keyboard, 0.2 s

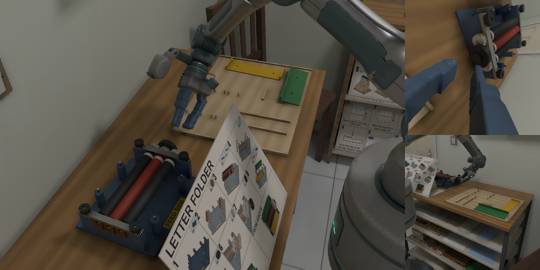R -90 716 889, -35 66 -66, -73 -64 -25, 26. Base. Camera 816, -2 65 76, 100 3 0

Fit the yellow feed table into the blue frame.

> d3 f1 w12 i8 e13 l13
